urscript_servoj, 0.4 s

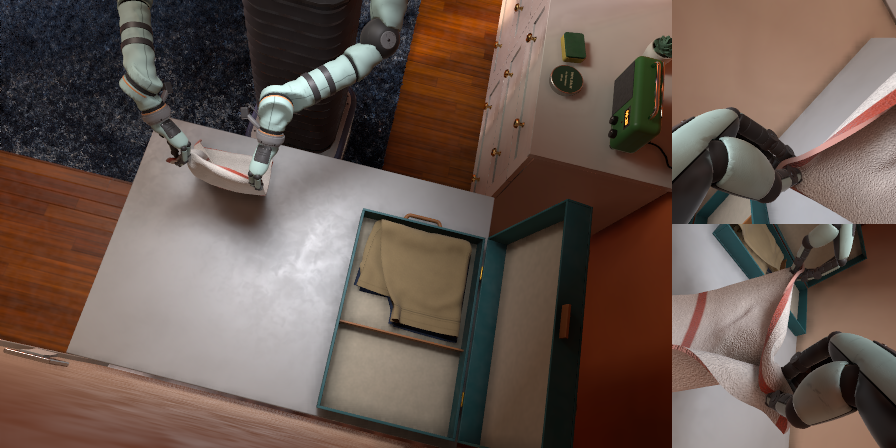R joints 48 26 -38 57 82 -53 -43, 618 -141 261, 33 -8 -94, 38 92 6, 0, tips 14 38 102, 18 49 106, 4 45 105. L joints 50 15 -49 61 27 -65 75, 619 64 262, 18 0 -98, -98 0 -18, 0, tips 13 -38 103, 18 -47 106, 3 -43 103. Torso joints 455. Base. Camera 1087 303 1495, -32 -2 -95, -26 96 7
servoj([0.8378, 0.4619, -0.6686, 0.9888, 1.4272, -0.9249, -0.7492]) # right
rq_move(255) # right
set_thumb([0.014, 0.038, 0.102]) # right
set_index([0.018, 0.049, 0.106]) # right
set_middle([0.004, 0.045, 0.105]) # right
servoj([0.8809, 0.2663, -0.8530, 1.0734, 0.4642, -1.1324, 1.3038]) # left
rq_move(255) # left
set_thumb([0.013, -0.038, 0.103]) # left
set_index([0.018, -0.047, 0.106]) # left
set_middle([0.003, -0.043, 0.103]) # left
set_torso([0.455])
set_base([0.000, 0.000, 0.0000])

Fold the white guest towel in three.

servoj([0.8294, 0.4553, -0.6571, 0.9776, 1.4538, -0.8905, -0.9577]) # right
set_thumb([0.016, 0.061, 0.089]) # right
set_index([0.016, 0.027, 0.095]) # right
set_middle([0.004, 0.037, 0.100]) # right
servoj([0.8853, 0.2605, -0.8605, 1.0529, 0.4219, -1.0962, 1.3157]) # left
set_thumb([0.017, -0.062, 0.088]) # left
set_index([0.016, -0.026, 0.095]) # left
set_middle([0.004, -0.037, 0.100]) # left
set_base([0.000, 0.000, -0.0001])
